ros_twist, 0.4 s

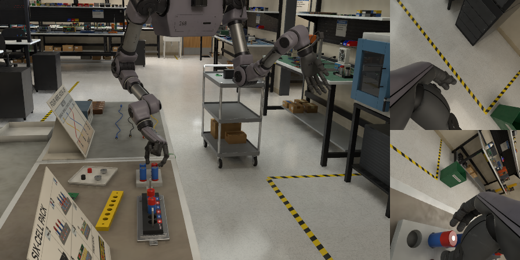R 265 -294 73, 22 -31 -93, 81 59 0, 42, tips 15 18 124, 23 75 125, 5 76 125, -11 40 66, -27 38 59. L 526 349 388, 81 -4 -58, 45 -61 66, 96, tips 15 12 123, 26 -105 124, 5 -106 125, -16 -106 122, -40 -102 103. Base. Camera 1660 -983 672, -81 51 -29, 53 85 2

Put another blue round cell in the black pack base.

right_twist: {linear: {x: 0.001, y: 0.000, z: -0.021}, angular: {x: 0.00, y: 0.00, z: 0.00}}
right_gripper: {position: 0.042}
right_thumb: {thumb_x: 0.000, thumb_y: 0.000, thumb_z: 0.000}
right_index: {index_x: 0.000, index_y: 0.000, index_z: 0.000}
right_middle: {middle_x: 0.000, middle_y: 0.000, middle_z: 0.000}
right_ring: {ring_x: 0.000, ring_y: 0.000, ring_z: 0.000}
right_little: {little_x: 0.000, little_y: 0.000, little_z: 0.000}
left_twist: {linear: {x: 0.000, y: 0.000, z: 0.000}, angular: {x: 0.00, y: 0.00, z: 0.00}}
left_gripper: {position: 0.096}
left_thumb: {thumb_x: 0.000, thumb_y: 0.000, thumb_z: 0.000}
left_index: {index_x: 0.000, index_y: 0.000, index_z: 0.000}
left_middle: {middle_x: 0.000, middle_y: 0.000, middle_z: 0.000}
left_ring: {ring_x: 0.000, ring_y: 0.000, ring_z: 0.000}
left_little: {little_x: 0.000, little_y: 0.000, little_z: 0.000}
cmd_vel: {linear: {x: 0.000, y: 0.000}, angular: {z: 0.000}}
